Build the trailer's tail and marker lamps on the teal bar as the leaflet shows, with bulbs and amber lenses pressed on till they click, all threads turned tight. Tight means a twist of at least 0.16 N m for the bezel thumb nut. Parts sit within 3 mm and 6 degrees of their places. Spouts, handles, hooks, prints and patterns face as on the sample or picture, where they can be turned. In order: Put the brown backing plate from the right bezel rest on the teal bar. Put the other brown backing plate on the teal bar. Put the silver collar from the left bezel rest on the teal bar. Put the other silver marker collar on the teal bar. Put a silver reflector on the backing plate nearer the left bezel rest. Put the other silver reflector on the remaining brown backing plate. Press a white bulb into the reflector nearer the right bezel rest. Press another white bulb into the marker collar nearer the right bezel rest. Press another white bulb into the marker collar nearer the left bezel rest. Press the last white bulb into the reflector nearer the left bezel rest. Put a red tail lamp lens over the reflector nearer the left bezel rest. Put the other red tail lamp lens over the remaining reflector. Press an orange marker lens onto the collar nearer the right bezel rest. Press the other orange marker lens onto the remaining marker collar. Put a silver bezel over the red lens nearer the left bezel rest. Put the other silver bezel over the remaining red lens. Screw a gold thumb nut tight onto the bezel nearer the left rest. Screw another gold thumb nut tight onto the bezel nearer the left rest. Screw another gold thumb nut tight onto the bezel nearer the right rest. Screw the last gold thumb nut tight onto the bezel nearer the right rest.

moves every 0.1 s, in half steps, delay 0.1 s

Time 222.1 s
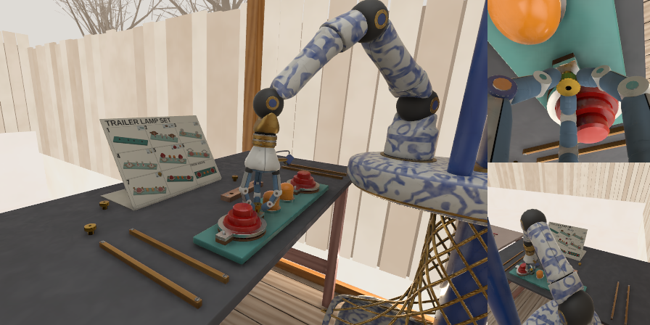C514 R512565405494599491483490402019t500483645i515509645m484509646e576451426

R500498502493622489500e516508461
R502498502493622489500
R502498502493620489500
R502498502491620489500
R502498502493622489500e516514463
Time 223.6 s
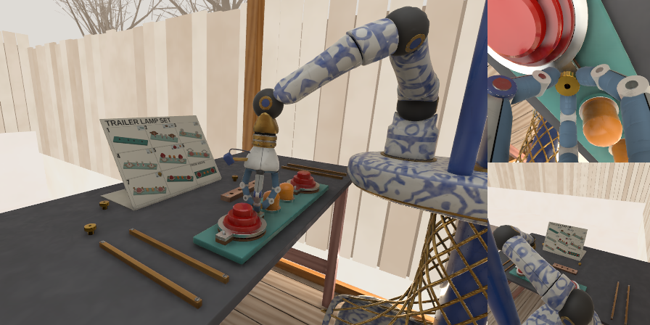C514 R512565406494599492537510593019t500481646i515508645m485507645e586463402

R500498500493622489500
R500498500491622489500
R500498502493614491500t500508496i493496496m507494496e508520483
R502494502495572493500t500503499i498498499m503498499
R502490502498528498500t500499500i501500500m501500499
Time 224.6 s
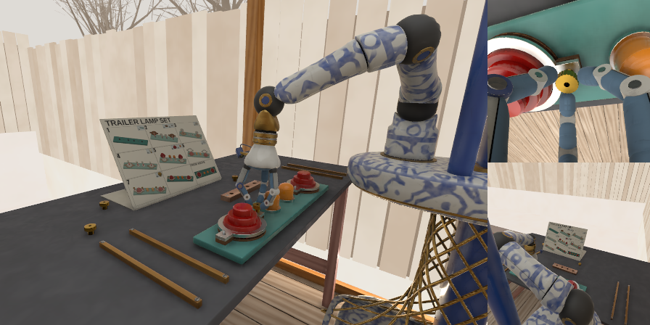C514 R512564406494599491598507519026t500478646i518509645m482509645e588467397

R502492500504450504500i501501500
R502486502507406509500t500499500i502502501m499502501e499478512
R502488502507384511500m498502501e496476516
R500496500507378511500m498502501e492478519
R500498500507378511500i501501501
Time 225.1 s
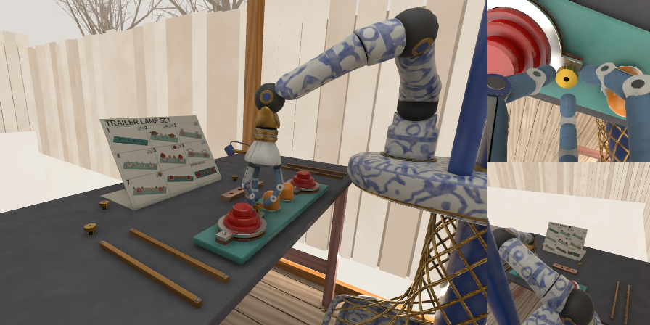C514 R512562406494599491555510583030t500477646i520511646m480511646e587462401

R500498500507378511500
R500498500507378511500
R500500500509378511500e492482523
R500500500509378511500
R500498500507378511500e489484525
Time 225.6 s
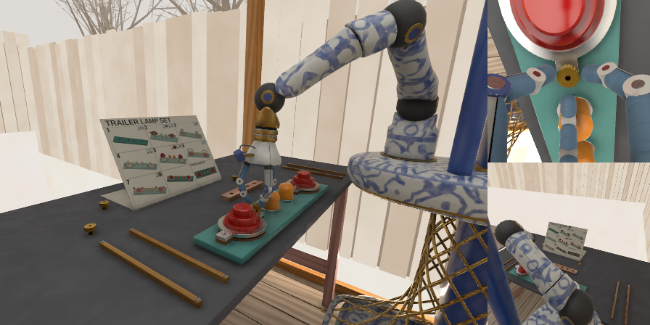C514 R512562406494599492449504586031t500477646i520512647m480511646e585456408

R500498502507378511500
R500500502507378511500
R502500500507378511500
R500498500507378511500e487486529
R500498500509380511500
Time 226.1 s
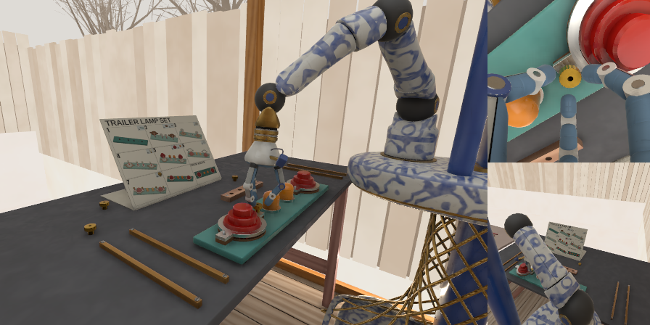C514 R512562406494599491401493492031t500477646i520512647m480511646e582452416

R500498498509380511500
R500500500507378511500
R500500500507378509500
R500498500507378511500e487494531
R500498500507378511500
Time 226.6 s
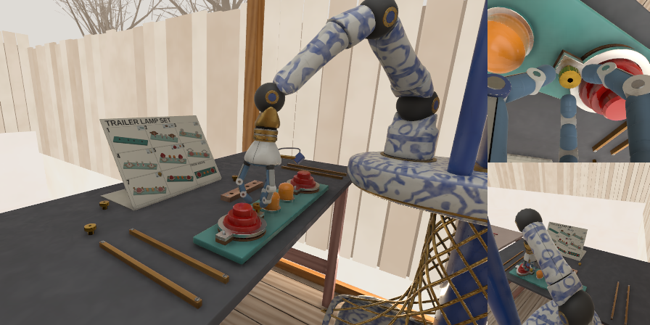C514 R512562406494599491464489407031t500477646i520512647m480511646e578449425

R502500500509380511500
R500500500507380511500
R500498500507378511500
R500498500507378511500e487498531
R500506500507378511500
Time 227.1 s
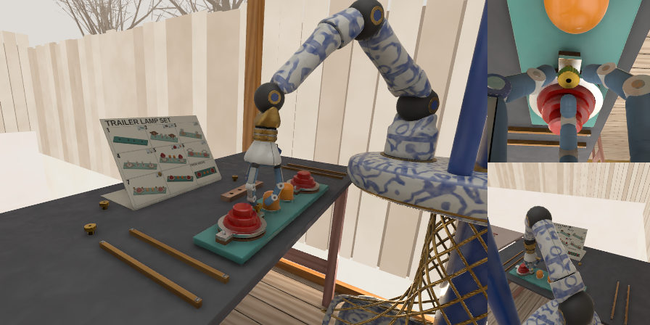C514 R512562406494599491568497427031t500477646i520512647m480511646e574448434

R500512498507378511500t500502501i497498500m502500501
R500514500507380513500t500508501i495497500m506497501
R500514500507388511500t500508500m509495500
R500510498503428506500t500506500i495497500m505497500
R500504500502472502500t500500499i495497500m500500499
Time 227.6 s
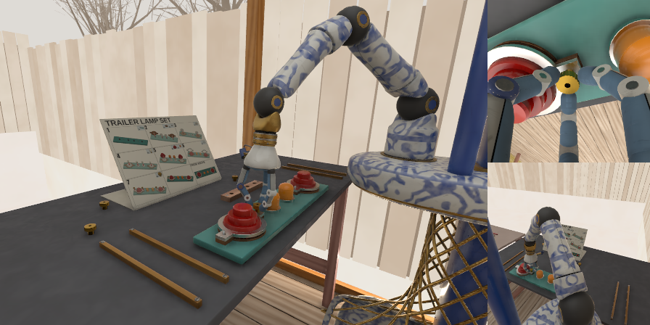C514 R511565406494599491599507515021t500482648i516509647m484509648e570451442

Rt500505498i496497498m505497497
Rt500510496i492495495m511493495
R500502500498510500500t500511495i491495494m513493494
R502502500496550496500t500510496i491494495m511493495
R502502500495594491500m511493494
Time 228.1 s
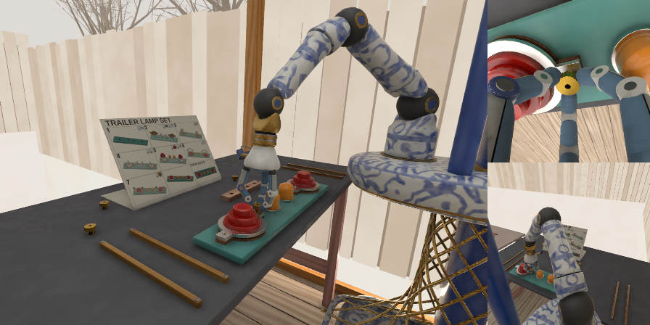C514 R512565406494599491600506503019t500483647i514509646m485509647e570451441

R500500500493618489500t500511495i490493494m513492493
R500500500491624489500t500512494i488493493m514491492
R500502500491624487500t500513494m514490492e516500459
R502502500493622487500i487492493m514489492
R502500500493620487500t500511495
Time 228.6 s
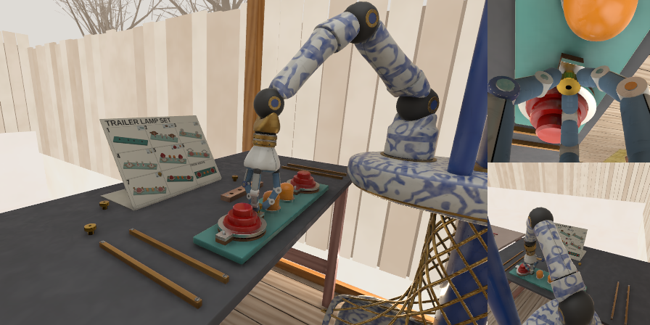C514 R511565406494599491548495413018t500484646i514509646m485510647e574450432

R502502500493622489500
R500502500493622489500
R500502500493622489500
R500502500491622489500e514510461
R502502500491622489500
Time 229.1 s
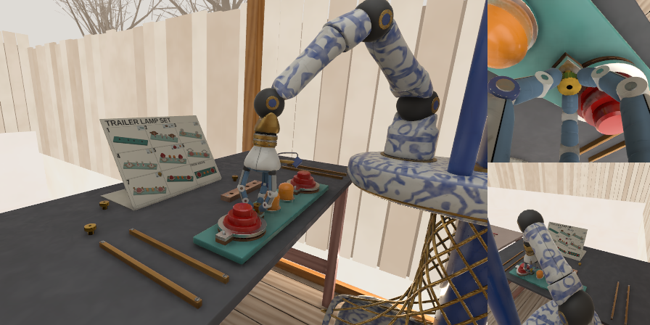C514 R512565406494599492442489419018t500484646i515510647m486510647e578451422

R502502500491620489500
R500502500491620487500
R500502500493622487500t500510496i486491492m513487492
R502502500493622489500e516516463
R502502502493622491500
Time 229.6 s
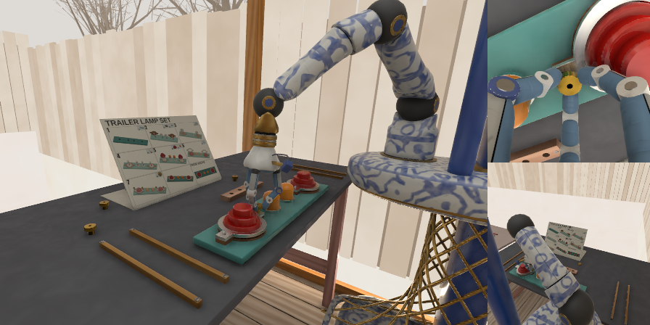C514 R512565405494600492401496516018t500484646i516509647m486510646e581455414

R502502500491622489500
R502502500491622489500t500511495i484492491m511488493e511520469
R502502500493622489500
R502502502493622489500
R502504502493622489500
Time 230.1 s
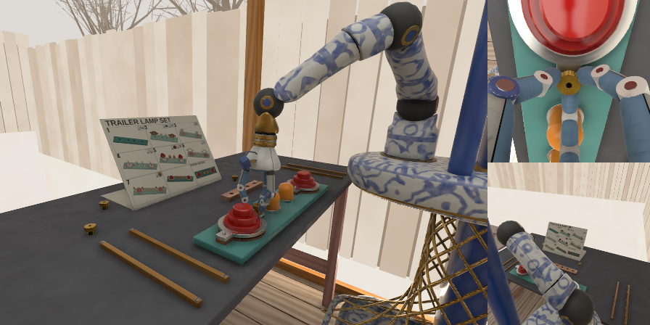C514 R512565405495599492471506596018t500483647i516509647m487509646e584459406

R502504502493620489500e511524473
R502502500493622491500
R502502500493622491500
R500502500493622489500e508524479
R500502502493622489500i486493492m510490494
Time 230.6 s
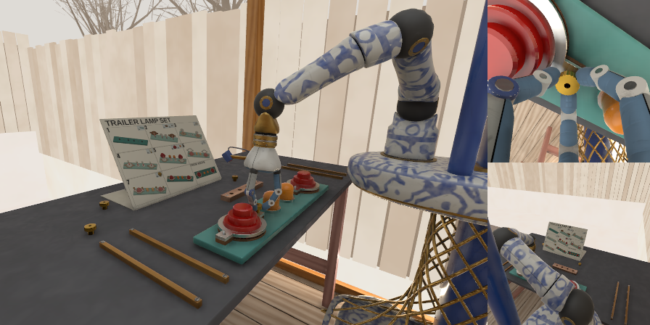C514 R512565405494599491573510567018t500482647i514508646m486508646e587465400

R500502500493614491500t500510496i490495495m508493496
R500496502495572493500t500503499i497498499m504497499
R502492502498528498500t500499500i501500500m501500499
R500492502t500499500i502500500m500501499e505502494
Rt500498500i502500500m500501499
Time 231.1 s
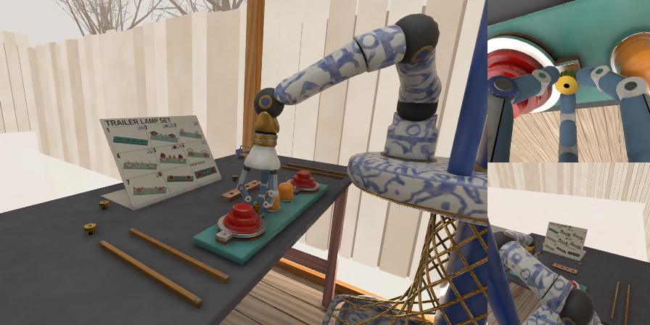C514 R512564406494599491598508519022t500480648i515509646m483509647e588467398

R500498500t500498499i503501500m499501499
Rt500495499i504502500m497502499
Rt500497499m496502499
Rm497502501
Ri502501501
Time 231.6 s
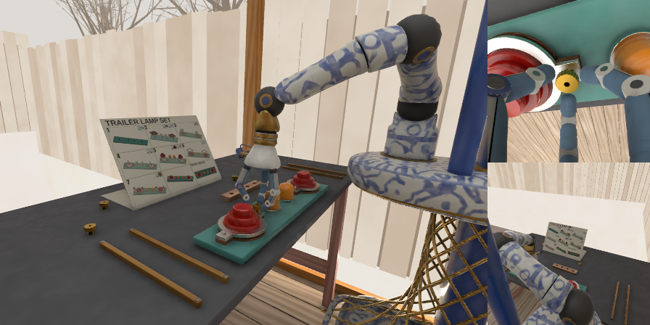C514 R512564406494599491598508519031t500476646i520511646m479512647e588467397

hold
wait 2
R502492502504450502500
R502486502507400507500
R500488502507380511500e496474520
R500494500507380511500e494480518
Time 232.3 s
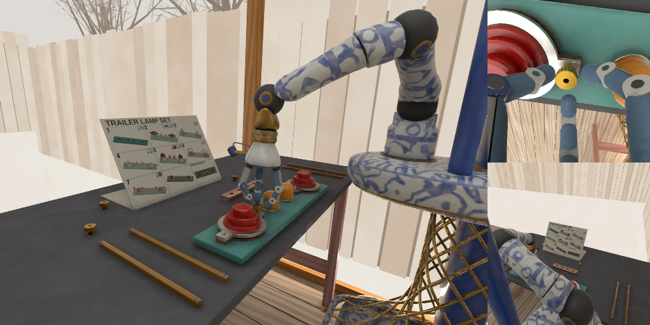C514 R512562406494599492572510569032t500476646i520512647m479512647e588463400

R500498500507378511500
R500498500507378511500
R500498500507378511500e492480523
R500500500507378511500
R500500500507378511500
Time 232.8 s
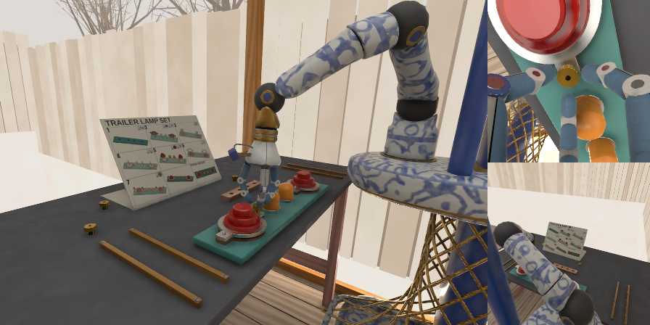C514 R512562406494599492469506595032t500476646i520512647m479512647e585458406

R500498500507378511500
R502498500509378511500e489482525
R500500500507378511500
R500500500507378511500
R500498502507378511500e489486529
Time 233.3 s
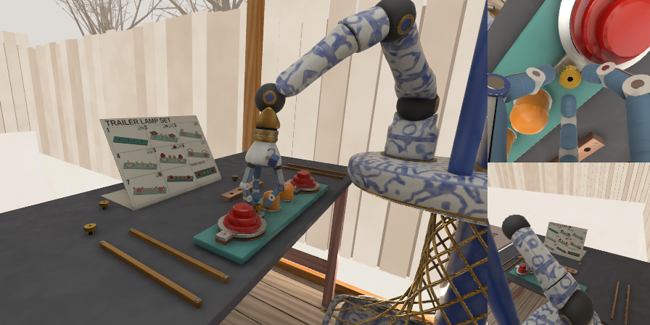C514 R512562406494599491401495514032t500476646i520512647m479512647e582452415

R500498500507380511500
R500498498507380511500
R500500500509378511500
R502500500509378511500
R500498500507378511500e487492533
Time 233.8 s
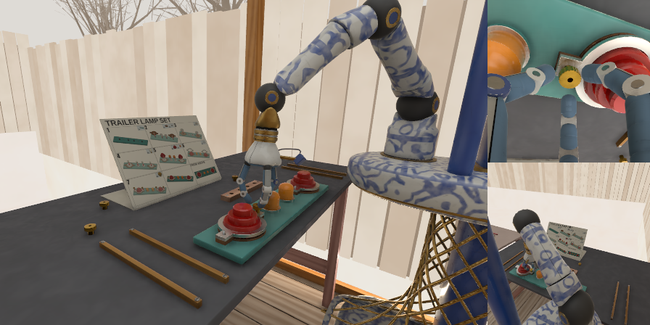C514 R512562406494599492444489418032t500476646i520512647m479512647e579449423

R500498502507378511500
R500500500507378511500
R500500500507380511500
R500498500507380511500
R500500500507378511500e489500529
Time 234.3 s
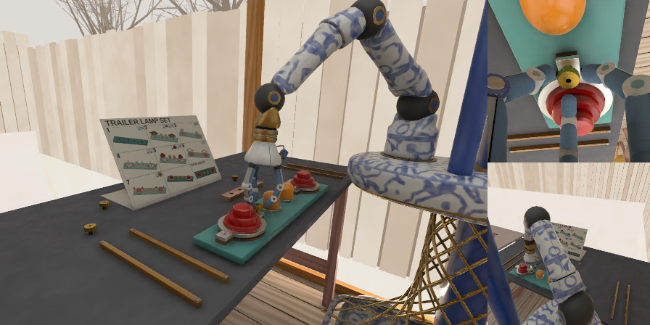C514 R512562406494599491550495414032t500476646i520512647m479512647e575448433

R500506500507378511500
R500512498507380511500t500502500i497498499m503498499
R500514500507380513500t500508500i495497499m505497499
R500514500507386511500t500510500i495498500m505497500
R500508500505428507500t500505500i496498500m504498500
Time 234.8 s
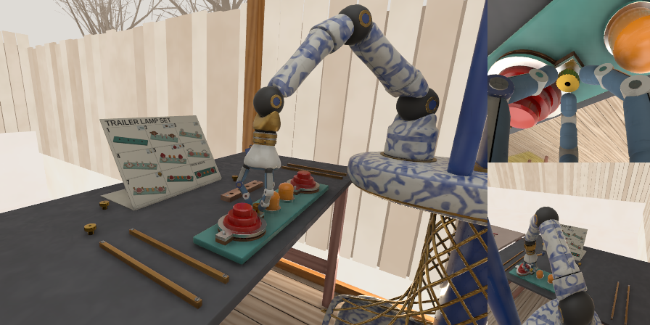C514 R512565406495599491600506505023t500481647i517509646m483510647e570451441

R500504498502472502500t500498499i496498500m500501500
Rt500503499i498498499m503498499
Rt500509497i493496496m508495496
R500500500498510500500t500513495i488493493m513492493
R502500500496550496500t500513494i487492493m513492493
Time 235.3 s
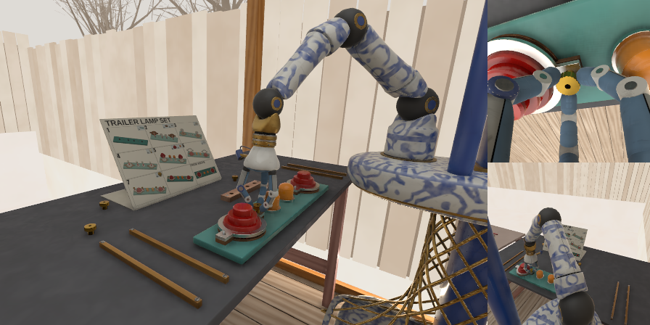C514 R511565406495599491599507515019t500483647i515509646m485509646e569451442

R502500500495594491500t500509496i492495496m508494496
R502500500493618489500i492495496m509494496
R502500500493622489500t500510496i490494495m510493495
R502500500493622489500t500512495i489493494m512491493
R500500500493622489500i488492494m513491493e516500459
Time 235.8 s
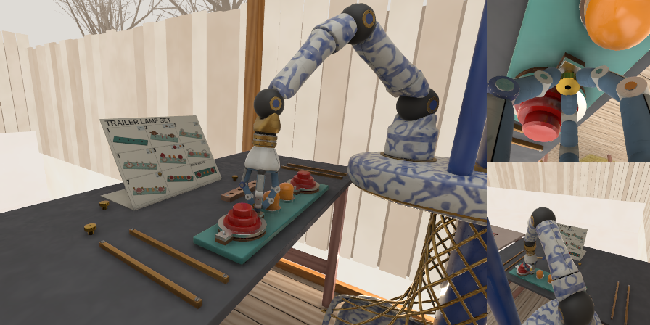C514 R512565406494599491567498425019t500483647i514509646m485510647e573450434

R500500500491622489500
R500500500491622489500
R500500500491622487500i488491493m513490492
R500502500493620487500e516508459
R500502500493620489500
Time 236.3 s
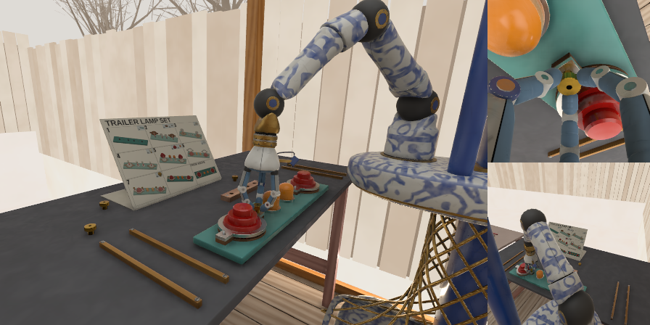C514 R512565406494599491462490408018t500484646i515509647m485510646e576451425

R502500500493622489500
R502502502491622489500
R500502500491622489500i487491492m511489493
R500500500493622489500e516514463
R500502502493622489500
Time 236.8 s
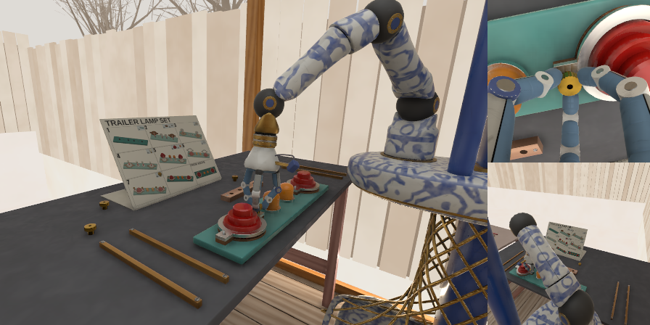C514 R512565405494599492400494494018t500484646i515509647m486511646e580454416

R500502502493622489500
R502502502493622489500e513518467
R502502502493620491500
R502502502493620491500i485491491m509489494
R502502502491622489500e511520473
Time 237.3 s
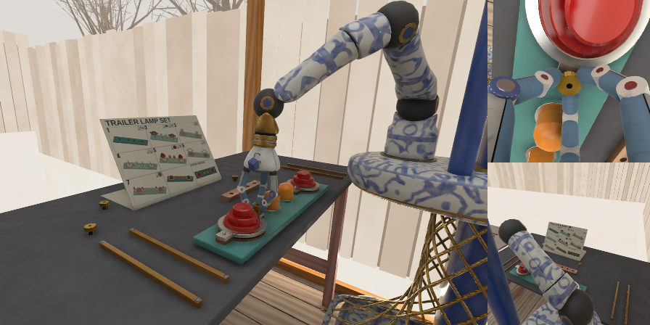C514 R512565405494599492450504587018t500483647i516509647m487510645e583458408

R500502502493622489500
R502502502493622489500i485493492m508490495
R502502502493622489500
R502502502493622489500e511524475
R502502500493622489500i487493493
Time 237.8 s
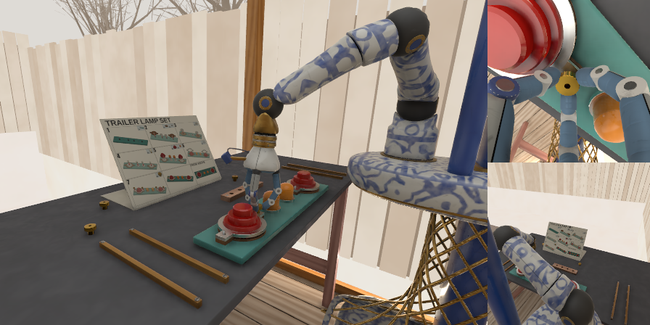C514 R511565406495599491556510582018t500482647i514508646m485508645e586464401

R502502500493622489500
R502500500493614489500t500510496i491494495m508494496e510520481
R502496502497572494500t500503499i497498499m503498499
R502492502498528498500t500499500i501500500m500500499
R502492502t500499500i501501500m499500499
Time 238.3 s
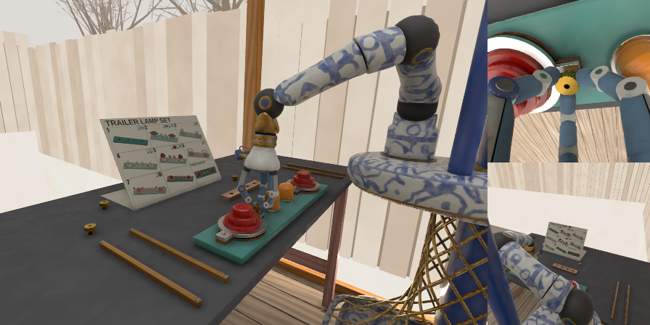C514 R512565406494599491598507519021t500481648i515509646m484509646e588467398

Rt500499499i502501499m499501499
Rt500498499i502501500m499501500
R500498500t500495499i504502500m496502500
Ri504502501m497502501
R500498500502492500500t500498500
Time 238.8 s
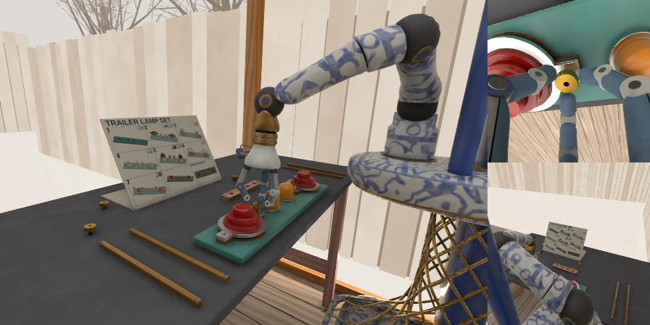C514 R512564406494599491598508519029t500475647i518511646m480511646e588467398

R500492500504450504500i502501501
R500486500507406509500m500501500
R500488502507382511500t500501500e496476518
R500496502507378511500i501500500
R500500500507378511500
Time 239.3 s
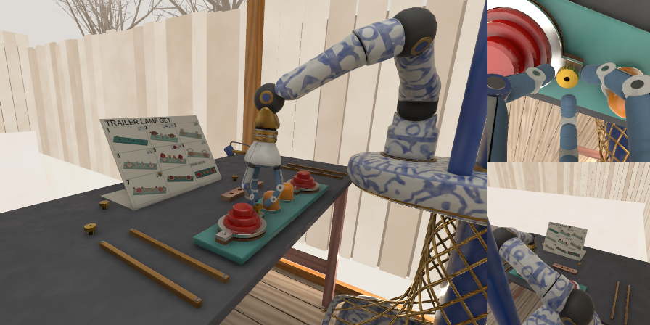C514 R512562406494599491555510583031t500476647i520512647m480512646e587462401

R500498500507378511500
R500498500507378511500e492480523
R500498500507378511500
R502500500507378511500
R500498500507378511500
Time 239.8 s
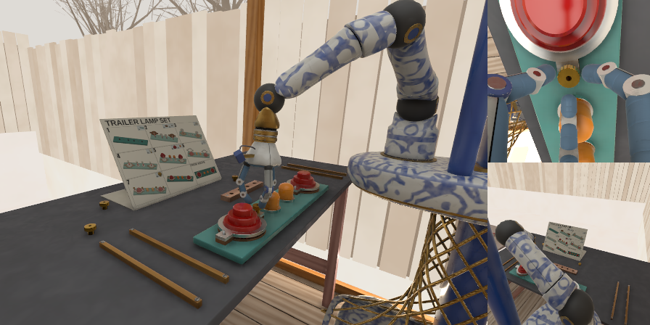C514 R512562406494599491448505586031t500476647i521512647m480512646e584456408

R500500500507380511500e489484525
R500500500507380511500
R500500500507378511500
R500498502507378511500
R500498500507378511500e489488529
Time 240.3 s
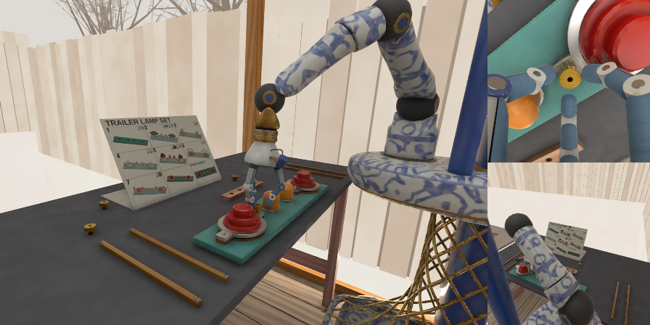C514 R512562406494599491401493492031t500476647i521512647m480512646e581452417

R500498500507378511500
R500500500507378511500
R500500500507380511500
R500498500507380511500
R500498500509378511500e489494529
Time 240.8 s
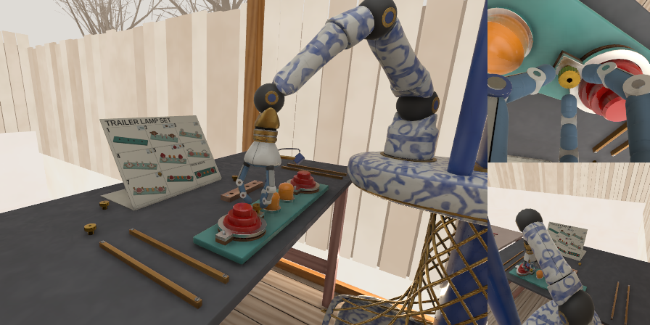C514 R512562406494599491464490407031t500476647i521512647m480512646e577449426

R500500500507378511500
R500500500507378511500
R500498502507378513500
R502500500507380513500e489498529
R502506498507380511500
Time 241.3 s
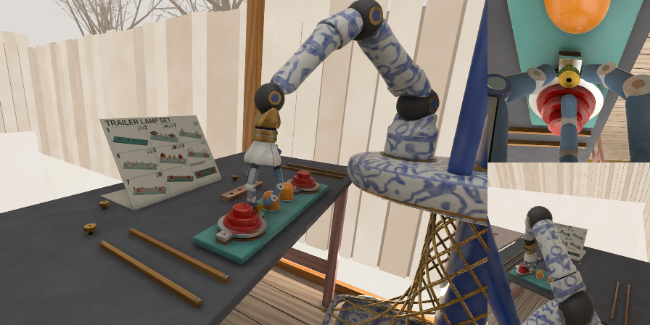C514 R512562406494599491568498427031t500476647i521512647m480512646e574448434

R500512498507378511500t500504500i497499500m502499500
R498514500507378511500t500506500i492496500m507496500
R498514500507388511500t500506500i495497500m508495500
R500508498505428507500i495497500m504497500
Rt500503499i497498499m503499499
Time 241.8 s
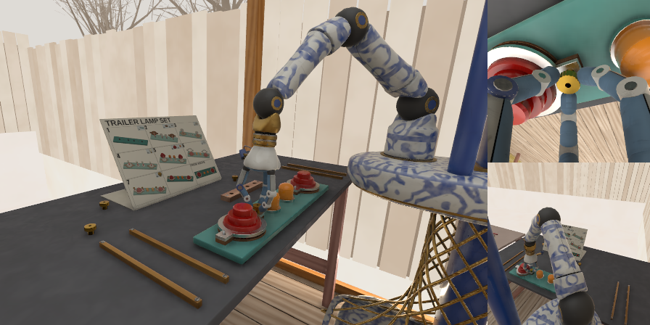C514 R512565405494600492599507515021t500481647i516510647m484509647e569451442

R500502500500496500500t500507497i492494496m507496496
R500502500t500510495i488492493m512494493
Rt500509496i490493494m510495494
R500500500498510500500t500508496m509496495
R502500500496550496500i491494495
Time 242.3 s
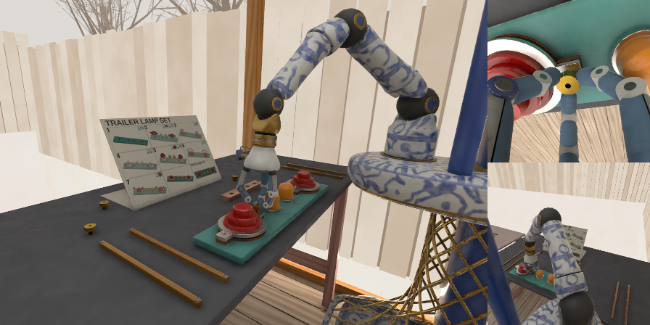C514 R512565405494599491599507515019t500482647i515509646m485509646e569451442

R502500500495594491500m509495496
R500500502493616489500i491494495
R500500502493622489500t500510496i489493495m511494495
R502500502493622489500t500510495i488492493m512493493e516498459
R502502500493622489500t500510495i488491493m514492492
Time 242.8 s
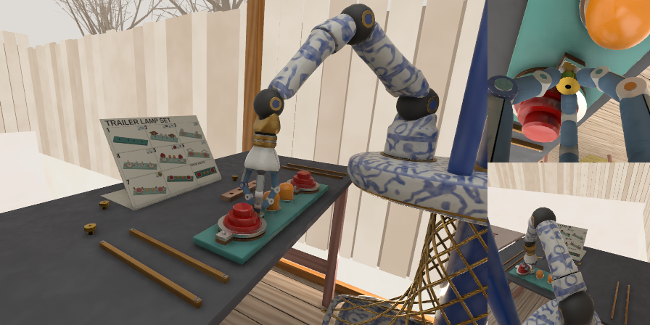C514 R512565405494599491566498425019t500483646i514509646m485509646e573450434

R502502500493622489500
R502500502493622489500t500510496
R502500502493620489500e514506461
R502502502491620489500
R502502502491622489500
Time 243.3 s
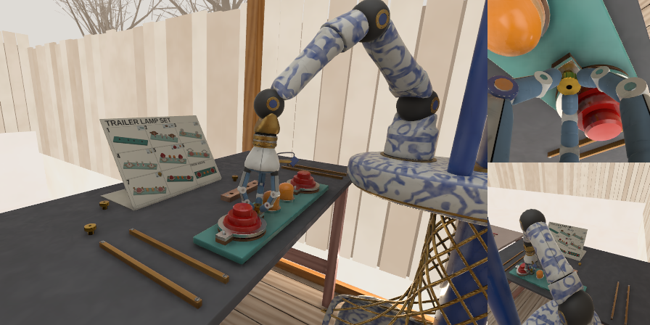C514 R511565405494599492462490408018t500484646i514510646m485510646e576451425

R502502502493622487500
R502502500493622487500e516512461
R502502500493622489500t500508497i486490492m512490493
R502502500493622489500
R502502500491620489500
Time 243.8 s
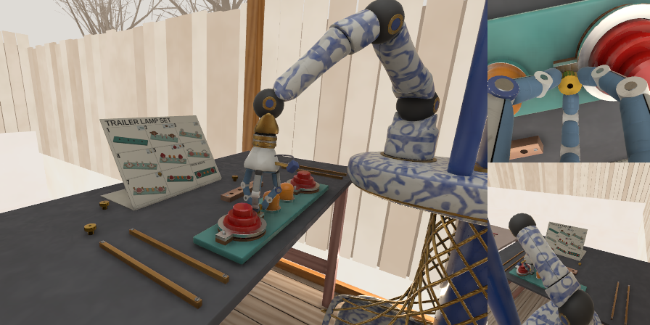C514 R512565406495600492400494494018t500484646i516509647m486510645e580454416

R502502500491620489500e513516467
R502502500493622489500i484491491m510490494
R502502500493622489500
R502502500493622491500
R500502500493622489500
